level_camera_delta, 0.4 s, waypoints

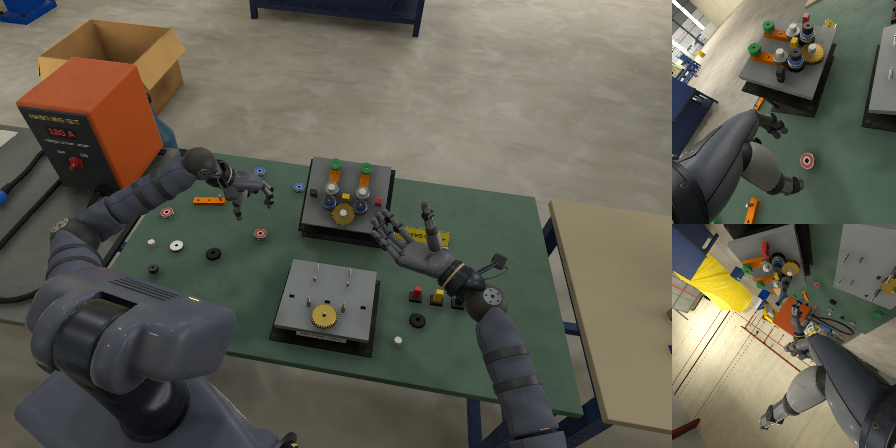R 152 570 553, -49 -69 53, -52 72 46, 96, tips 15 -12 123, 21 106 124, 4 106 125, -13 107 122, -28 104 102. L -187 805 774, 0 100 0, -79 0 -61, 70, tips 15 -4 125, 24 -89 125, 6 -90 125, -10 -40 66, -21 -39 60. Base. Camera 938, 3 74 67, 100 -4 0

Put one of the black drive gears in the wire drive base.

R562493549466529578500t500500500r500500500l500500500 L500500500501500500501t500500500i500500500m500500500r500500500l500500500 B500500500
